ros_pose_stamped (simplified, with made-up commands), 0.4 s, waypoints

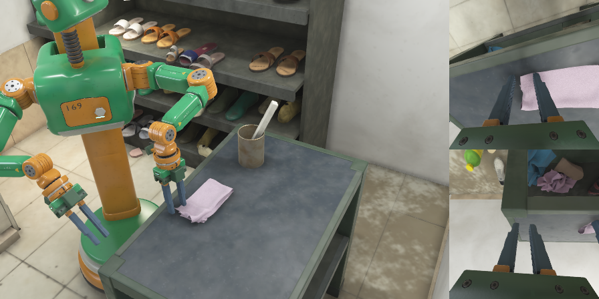R 503 -1 56, 54 49 -68, -64 77 5, 18. L 413 203 18, 15 3 -99, -55 83 -6, 32. Camera 1278 155 877, -77 17 -62, 25 97 -4
right_pose: {position: {x: 0.5033, y: -0.0011, z: 0.0561}, orientation: {x: -0.301, y: 0.867, z: 0.155, w: 0.366}}
right_gripper: {position: 0.0184}
left_pose: {position: {x: 0.4127, y: 0.2031, z: 0.0180}, orientation: {x: -0.290, y: 0.954, z: -0.007, w: 0.077}}
left_gripper: {position: 0.0322}

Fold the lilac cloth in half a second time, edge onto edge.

right_pose: {position: {x: 0.5032, y: -0.0010, z: 0.0562}, orientation: {x: -0.301, y: 0.867, z: 0.155, w: 0.366}}
left_pose: {position: {x: 0.4098, y: 0.2069, z: 0.0156}, orientation: {x: -0.290, y: 0.954, z: -0.008, w: 0.077}}
